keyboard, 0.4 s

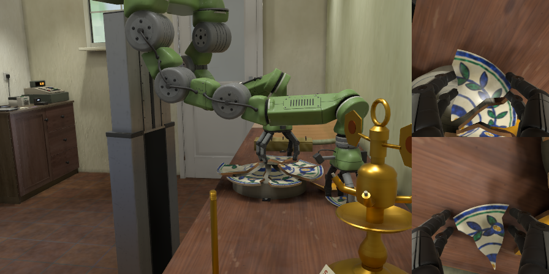R 362 378 979, 0 100 0, -14 0 99, 106, tips 18 -61 147, 18 61 146, -18 62 147, -18 -62 147. L 233 325 1270, 0 100 -1, 97 0 24, 87, tips 19 53 147, 18 -50 147, -18 -51 147, -18 54 147. Base. Camera 392, -1 19 98, 100 3 0

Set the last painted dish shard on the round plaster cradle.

R> f1 index 0 1 0 L> f4 w1 x15 index 1 0 -1 middle 1 0 -1 ring 1 0 0
